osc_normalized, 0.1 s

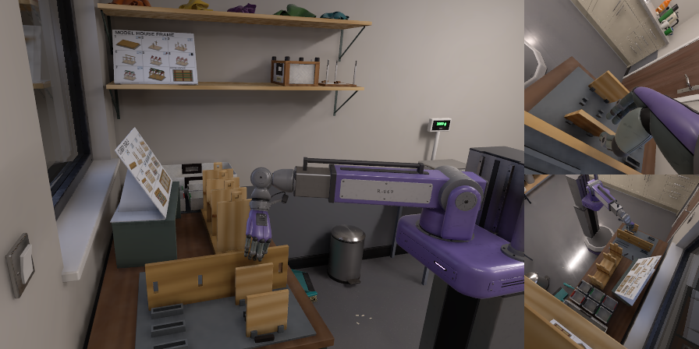R 600 -146 186, 15 -21 -96, 9 97 -20, 24, tips 15 28 122, 20 67 123, 4 67 122, -12 68 119, -28 70 108. Base. Camera 863 775 757, -27 -91 -31, -96 27 3

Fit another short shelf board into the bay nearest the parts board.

[0.000, 0.006, -0.014, -0.018, -0.004, 0.028, 0.47, 0.000, 0.000, 0.000, 0.000, 0.000, 0.000, 0.000, 0.000, 0.000, 0.000, 0.000, 0.000, 0.000, 0.000, 0.000, 0.000, 0.000, 0.000]
